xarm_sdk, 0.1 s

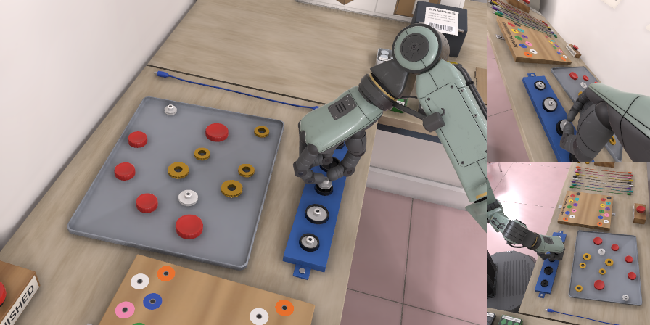R 354 -275 34, 0 0 -100, 98 17 0, 0, tips 22 43 129, 24 67 131, 9 53 80, -13 51 71. Camera 563 356 681, -8 -72 -69, -100 6 5
arm.set_servo_cartesian([353.8, -275.3, 33.8, -179.9, -0.1, 100.1])
arm.set_gripper_position(0)
arm.move_thumb(22.1, 42.9, 128.9)
arm.move_index(24.5, 67.2, 131.0)
arm.move_middle(8.5, 52.6, 79.5)
arm.move_ring(-13.5, 50.6, 70.5)

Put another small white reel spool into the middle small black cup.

arm.set_servo_cartesian([353.1, -275.9, 30.5, -179.9, -0.1, 100.1])
arm.move_thumb(22.2, 45.9, 127.7)
arm.move_index(25.1, 63.7, 129.1)
arm.move_middle(8.5, 52.6, 79.8)
arm.move_ring(-13.5, 50.7, 70.1)
